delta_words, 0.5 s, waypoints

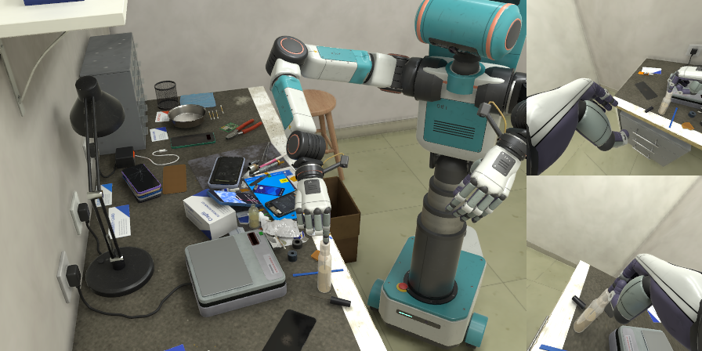R 102 756 882, 10 93 -34, -3 -34 -94, 0, tips 22 45 80, 17 52 120, 6 36 87, -9 32 78, -19 32 71. L 366 639 851, -45 87 21, 44 1 90, 50, tips 15 -15 122, 21 -80 123, 4 -80 123, -12 -81 120, -28 -82 106. Camera 909, -3 55 83, 100 5 0

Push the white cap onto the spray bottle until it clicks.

R down 9 away 1 tipaway 1t499500500i501492497m500500500r500500500l500501500 L down 1 open 1t500500500i500499500m500500500r500500500l500500500
